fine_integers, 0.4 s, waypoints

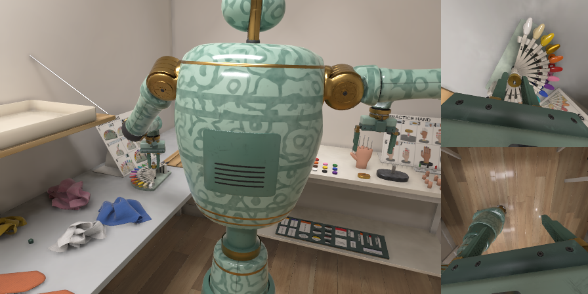R 318 -439 292, 0 0 -100, 0 -100 0, 110. L 468 475 80, 0 0 -100, -24 97 0, 28. Base. Camera -836 -64 654, 93 16 -32, 17 -98 2
31842,-43881,29223,-31415,12,5,11000,46755,47469,7973,3836,-31179,-19,2778,0,0,0

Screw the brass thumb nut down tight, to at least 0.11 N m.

31894,-43902,29199,-31413,12,8,11000,46916,47299,7990,14870,-27708,72,4112,10,-6,-8
